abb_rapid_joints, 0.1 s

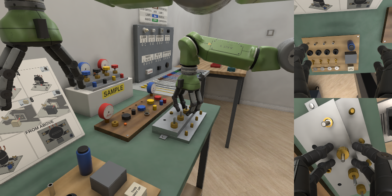R joints -10 -23 41 83 136 125 -16, 402 -139 32, 0 0 -100, -96 29 0, 34, tips 18 -25 146, 18 25 147, -18 25 147, -18 -24 146. L joints 16 -2 79 33 125 141 -161, 529 323 213, 0 0 -100, 0 -100 0, 126, tips 18 74 147, 18 -74 147, -18 -74 147, -18 74 147. Torso joints 842. Base. Camera 156 473 323, 55 -76 -35, -81 -59 0
T_ROB_R: MoveAbsJ [-10.4,-23.1,40.7,82.5,136.2,124.9,-16.4], vmax, fine, tool0;
T_ROB_R: g_MoveTo 34.2;
T_ROB_R: Set_thumb [18.1,-25.0,146.4];
T_ROB_R: Set_index [18.4,25.2,147.0];
T_ROB_R: Set_middle [-18.4,24.6,146.5];
T_ROB_R: Set_ring [-18.4,-24.3,146.3];
T_ROB_L: MoveAbsJ [15.6,-2.4,78.9,33.1,125.0,141.3,-160.6], vmax, fine, tool0;
T_ROB_L: g_MoveTo 126.1;
T_ROB_L: Set_thumb [18.4,74.0,146.6];
T_ROB_L: Set_index [18.4,-74.1,146.5];
T_ROB_L: Set_middle [-18.4,-74.1,146.5];
T_ROB_L: Set_ring [-18.4,74.1,146.5];
Set_torso [841.5];
Set_base [0.0,0.0,0.0];

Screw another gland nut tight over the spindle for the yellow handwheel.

T_ROB_R: MoveAbsJ [-10.2,-25.2,43.9,80.6,137.5,123.0,-44.8], vmax, fine, tool0;
T_ROB_R: g_MoveTo 34.7;
T_ROB_R: Set_thumb [18.1,-24.9,146.4];
T_ROB_R: Set_index [18.4,25.3,146.9];
T_ROB_R: Set_middle [-18.4,24.9,146.6];
T_ROB_R: Set_ring [-18.4,-24.3,145.9];
